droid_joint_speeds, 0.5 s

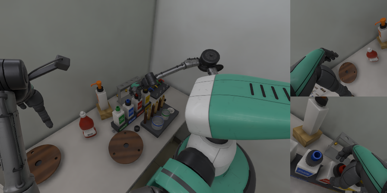R joints 132 40 -122 113 71 -63 83, 545 -116 180, 0 0 -100, 100 -9 0, 53, tips 15 13 125, 24 81 125, 6 81 125, -10 40 66, -21 39 60. L joints 108 59 -41 91 75 -114 23, 481 352 472, 0 -1 -100, -100 0 0, 96, tips 15 12 123, 21 -106 124, 4 -106 125, -13 -107 122, -28 -104 102. Torso joints 209. Base. Camera 97 348 800, 45 -57 -69, -74 -67 7

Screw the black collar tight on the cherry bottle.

[0.02, 0.09, -0.01, 0.05, -0.01, 0.00, -0.05, 0.45, 0.000, 0.000, 0.000, 0.000, 0.000, 0.000, 0.000, 0.000, 0.000, 0.000, 0.000, 0.000, 0.000, 0.000, 0.000, 0.00, 0.00, 0.00, 0.00, 0.00, 0.00, 0.00, 0.00, 0.000, 0.000, 0.000, 0.000, 0.000, 0.000, 0.000, 0.000, 0.000, 0.000, 0.000, 0.000, 0.000, 0.000, 0.000, 0.000, 0.000, 0.000, 0.000]
